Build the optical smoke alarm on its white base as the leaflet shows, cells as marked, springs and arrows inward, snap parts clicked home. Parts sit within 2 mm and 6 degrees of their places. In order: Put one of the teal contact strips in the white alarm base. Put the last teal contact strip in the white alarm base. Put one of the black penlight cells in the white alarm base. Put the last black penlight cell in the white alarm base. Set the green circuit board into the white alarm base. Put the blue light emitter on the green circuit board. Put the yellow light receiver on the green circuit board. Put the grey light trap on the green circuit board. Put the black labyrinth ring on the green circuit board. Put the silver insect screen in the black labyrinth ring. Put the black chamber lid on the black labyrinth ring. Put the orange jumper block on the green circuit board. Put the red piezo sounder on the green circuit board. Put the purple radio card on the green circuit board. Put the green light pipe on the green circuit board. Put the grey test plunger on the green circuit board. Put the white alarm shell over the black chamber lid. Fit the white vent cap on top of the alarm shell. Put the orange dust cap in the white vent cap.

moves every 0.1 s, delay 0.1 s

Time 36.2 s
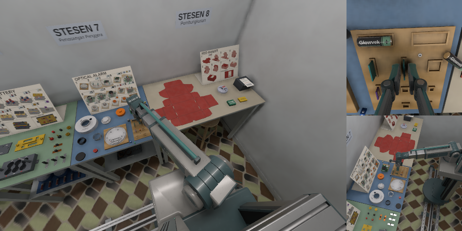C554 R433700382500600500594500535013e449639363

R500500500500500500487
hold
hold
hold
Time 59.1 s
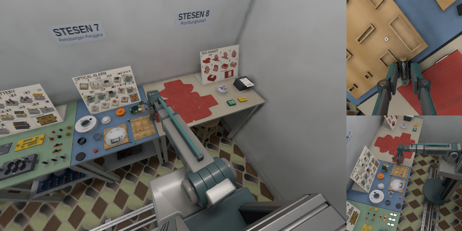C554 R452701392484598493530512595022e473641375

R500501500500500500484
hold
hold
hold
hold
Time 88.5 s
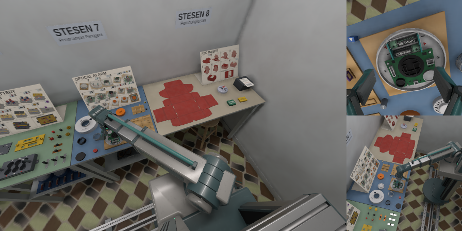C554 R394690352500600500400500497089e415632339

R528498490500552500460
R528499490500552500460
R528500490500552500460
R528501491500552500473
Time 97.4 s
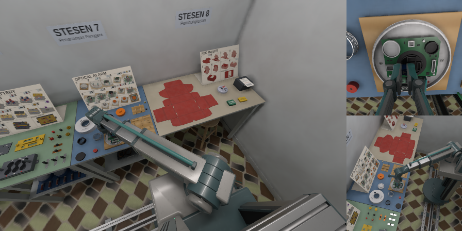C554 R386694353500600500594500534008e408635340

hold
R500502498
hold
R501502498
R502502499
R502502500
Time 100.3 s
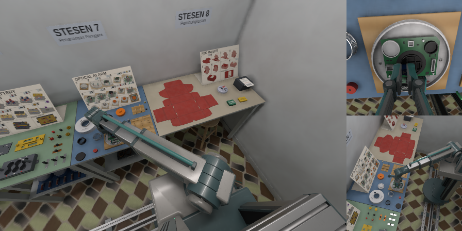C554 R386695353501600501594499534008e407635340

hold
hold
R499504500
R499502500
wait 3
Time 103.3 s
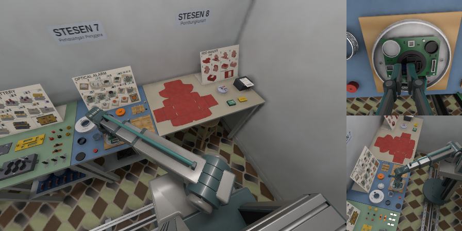C554 R387694353500600500594500534008e408635340

R499502501
hold
R498502499
hold
R499502498
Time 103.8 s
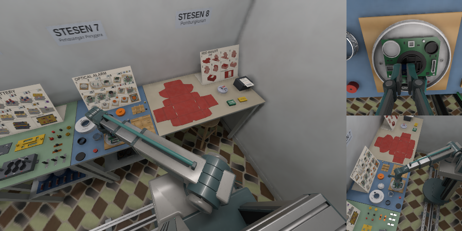C554 R386694353501600500594499534008e407635340

hold
R501502498
R502502499
hold
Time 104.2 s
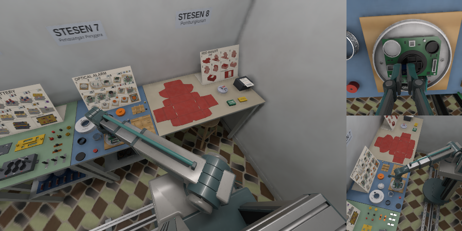C554 R386694353500600500594500534008e408635340

R502502500
R502502501
hold
hold
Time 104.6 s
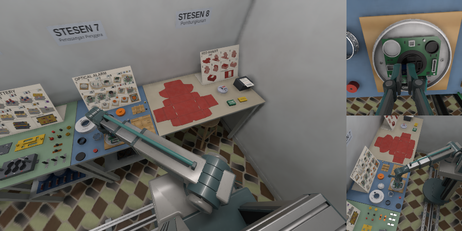C554 R387694353500600500594500534008e408635340

R500502502
hold
R499502501
hold
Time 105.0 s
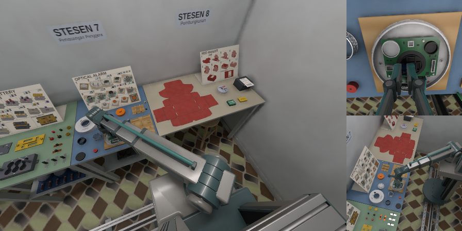C554 R387694353500600500594500534008e408635341

R499502499
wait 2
R500498499
R500495500
R500494500
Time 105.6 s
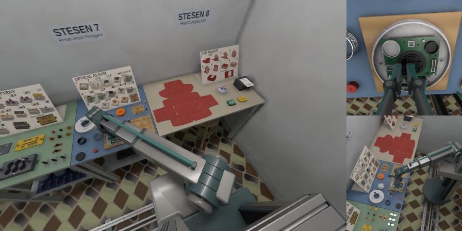C554 R387694353500600500594500534008e408635340

hold
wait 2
R500501500
R501503501500499500500
hold
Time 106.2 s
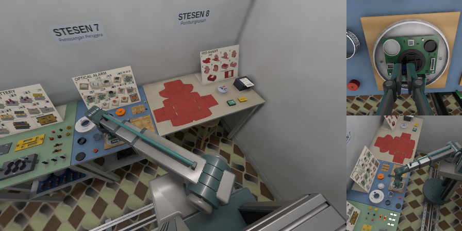C554 R387693353500600500594500534008e408634340

hold
hold
hold
R500501500500500499500
R500502500500500498500
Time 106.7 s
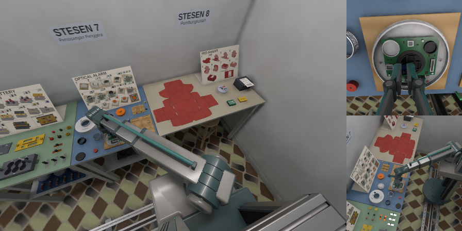C554 R387694353500600500594500535008e408635340

R500503500
R500504500
R500505500500499501500
R500505500500499502500
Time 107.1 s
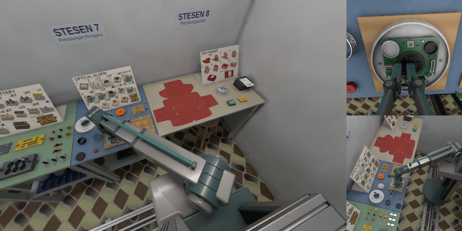C554 R387695353502600500594498535008e407635340

R500505500500500502500
R499503500
hold
hold
R499500500500500500510
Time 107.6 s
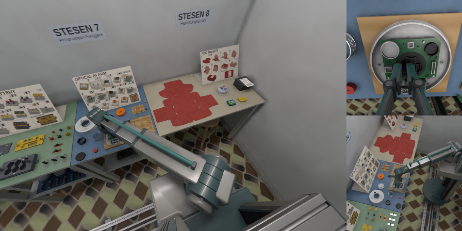C554 R387696353500600500594500535008e408636340

R499500500500500500505
hold
hold
R501494501
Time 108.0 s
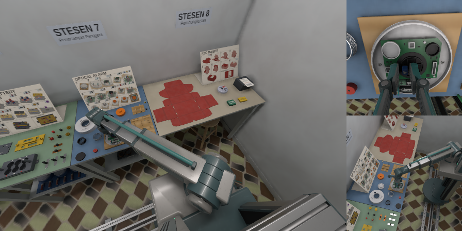C554 R387696353500600500594500535018e408636340

R502482503
R508475516500499500500
R518477535500497500500
R527486553500496500507
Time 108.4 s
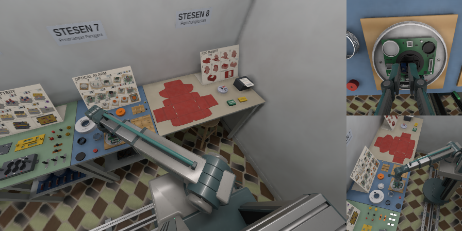C554 R388690356500600500594500535013e410631344

R533494563500495500500
R535499567500495500500
R535500569500495500500
R535501570500495500500
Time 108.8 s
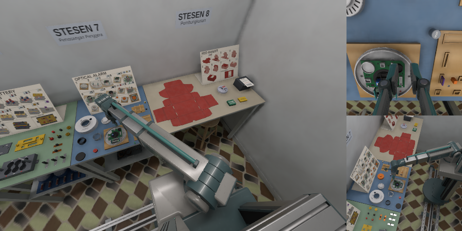C554 R399688377500600500591500541020e419630364

R535501570501495500500
R536501569501495500500
R536501569501495500500
R536501569500495500500
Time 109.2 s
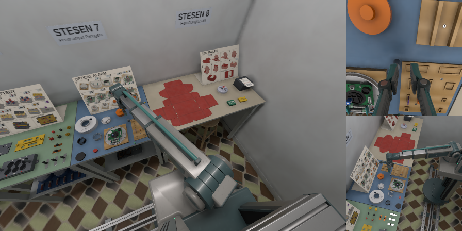C554 R411688401500600500589500546020e429630385

R535501569500495499500
R535502568501495499500
R534504566501495499500
R529508557501496500500
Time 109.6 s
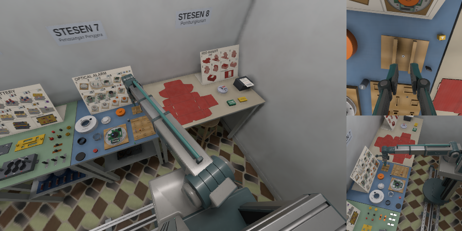C554 R423688424500600500586500551020e438631406

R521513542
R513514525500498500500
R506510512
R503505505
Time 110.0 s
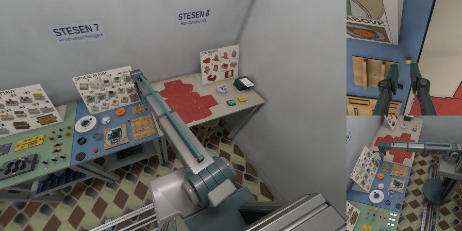C554 R430692438500600500584500554020e443634417

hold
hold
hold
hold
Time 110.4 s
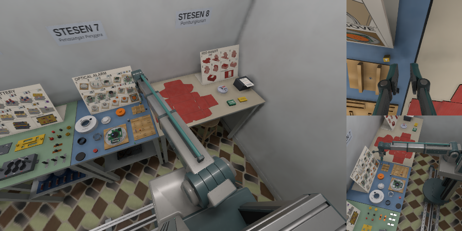C554 R430693439500600500584500554020e443634417

R497500499
R485500497500498500500
R471500494500497500500
R464500493500496500500
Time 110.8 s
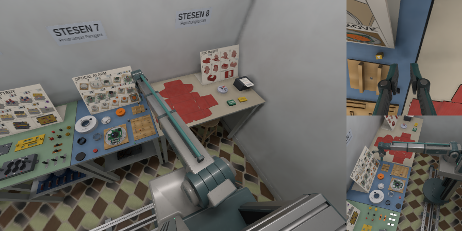C554 R429693438500600500584500555020e441634417

R466500494500496500500
R477500496
R488500498
hold
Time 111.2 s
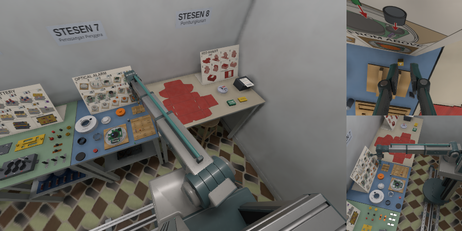C554 R418693436500600500581500559020e431634415

hold
hold
R499512500500501500500
R499522500500502500500
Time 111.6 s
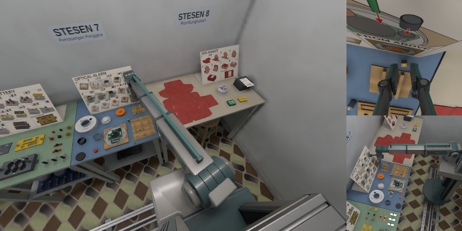C554 R417693436500600500581500559020e431634415

R499524500
R499517501
R500509500
hold
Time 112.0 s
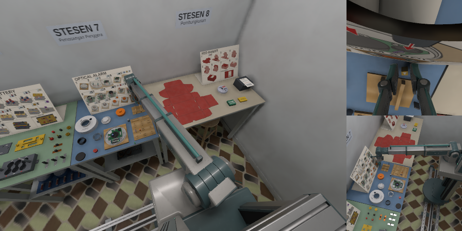C554 R417700436500600500582500557020e430641416

hold
R500502501500500500480
hold
hold
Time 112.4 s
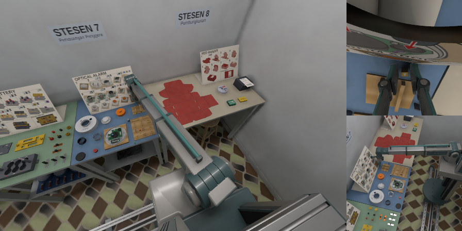C554 R417701436500600500582500557017e430641416

hold
R500500500
hold
hold
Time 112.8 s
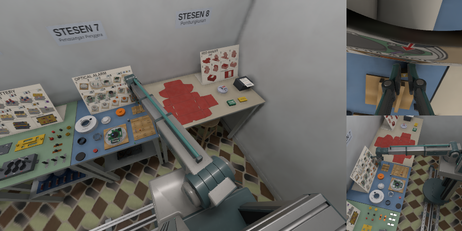C554 R417701436500600500582500557011e430641416

hold
R500484500
R499469496
R493460480500502500500
R485465461500504500500
R478476442500506500500
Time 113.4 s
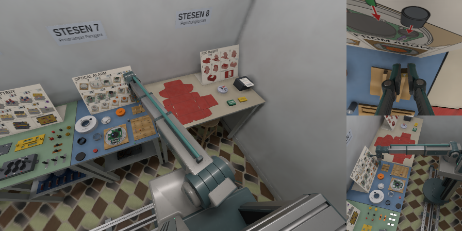C554 R416693435500600500582500557011e430634414

R474487432500506500500
R473494427500507500500
R472497425500507500500
R472497425500507500500
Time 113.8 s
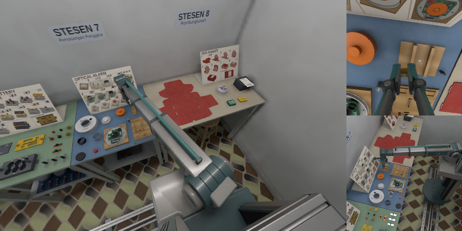C554 R408687413500600500586500551011e424629394

R472497425499507500500
R472497425499507500500
R472498425499507501500
R472500427500507501500
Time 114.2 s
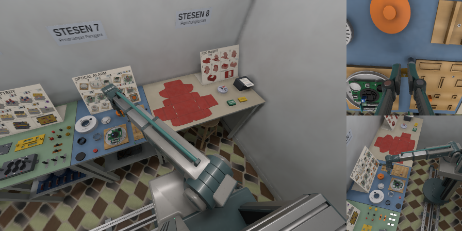C554 R397686385501600500591499542011e415628365

R474502431500507501500
R479509446499505500500
R486515463499503500500
R493517481
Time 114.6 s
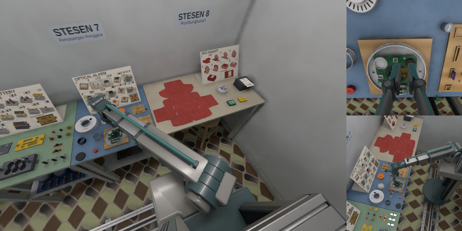C554 R389687363500600501593500536011e409630348

R497515492
R499509498
R500505500
hold
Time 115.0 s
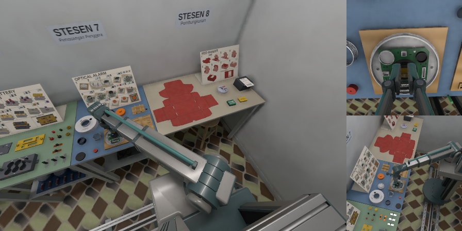C554 R388692359500600500594500535011e409633346

hold
hold
R500503500
R500506500501500499500
R500508500
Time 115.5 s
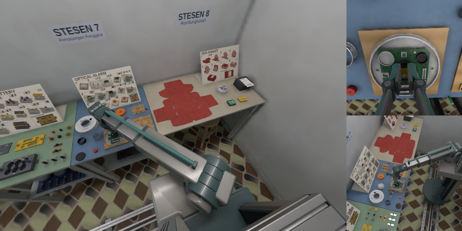C554 R388693359500600500594500535011e409634346

R499508500500500500500
hold
hold
R500501500
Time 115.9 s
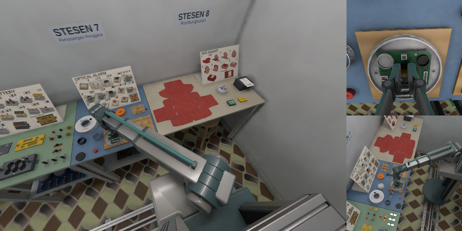C554 R388695359500600500594500535011e408635346

hold
hold
R500501500500500500510
R500501500500500500505
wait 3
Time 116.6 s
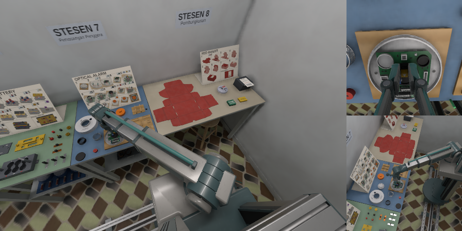C554 R388695359500600500594500535021e409636346

hold
hold
hold
R501494501
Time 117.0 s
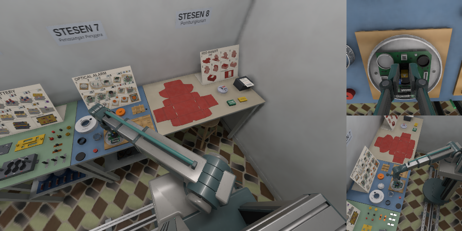C554 R388695359500600500594500535016e409636346

R504483504500501500500
R513477515500502500500
R525480531500505500500
R536488545500506500506
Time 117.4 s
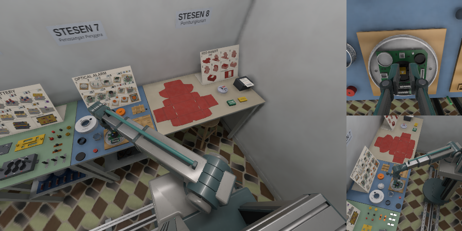C554 R390690362500600500594500534016e412630349

R543496553500507500500
R545499556500508500500
R546501556500508500500
R546501556500508500500
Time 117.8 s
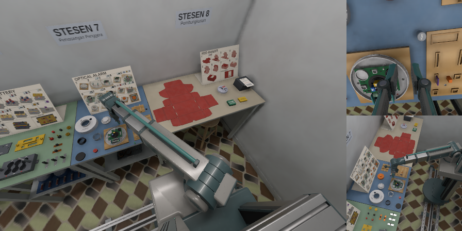C554 R404688380500600500597500526022e424630365

R546501556500508500500
R546501556501508500500
R546502557501508499500
R545503556501508499500
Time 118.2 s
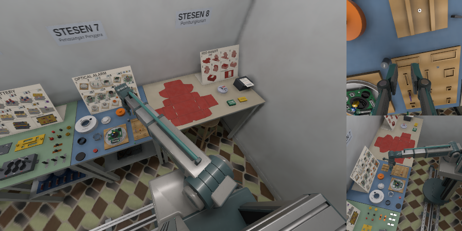C554 R418688397499600499598501518022e434630378

R544505554500507499500
R537508545500506500500
R527513532500505500500
R516513519
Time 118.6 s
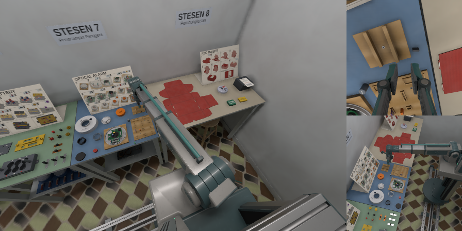C554 R433690415500600499600500509022e446631394

R508510509
hold
hold
hold
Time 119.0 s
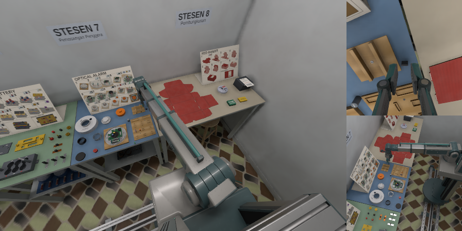C554 R437693420500600500600500506022e450634399

R500512500
R500523500500499500500
R500526501
R499520501
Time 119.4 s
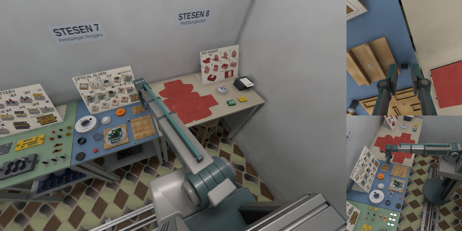C554 R437699420500600500600500507022e450639399

R500510500
hold
R500502500
R500501500500500500484
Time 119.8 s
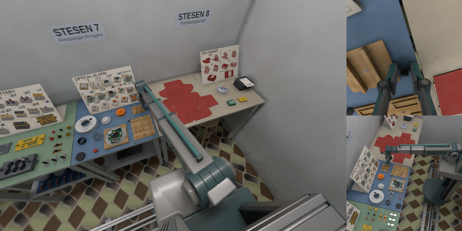C554 R437701420500600500600500507022e450641399

hold
hold
hold
hold
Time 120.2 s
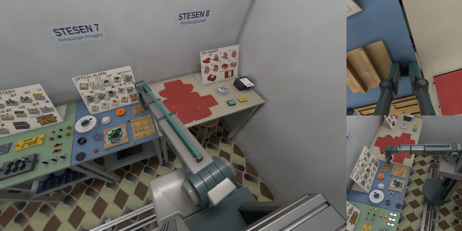C554 R437702420500600500600500507014e450642399

hold
hold
hold
R500485500
R498471498500501500500
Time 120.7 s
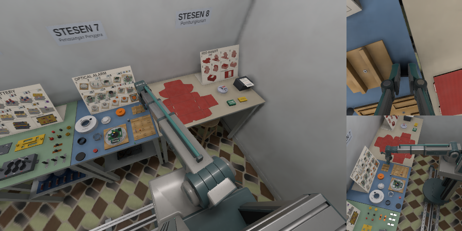C554 R437702420500600500600500507013e450641399

R490461485500509500500
R479463469500518500500
R468475453500527500500
R462486443500532500500
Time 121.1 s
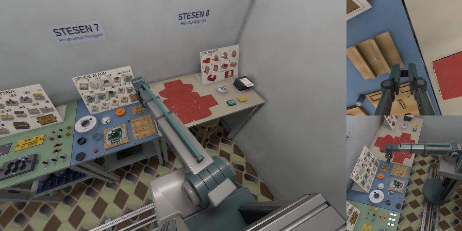C554 R433690414500600500600500495013e445630391

R459494438500535500500
R458496436500537500500
R458497436500538500500
R458497436500538500500
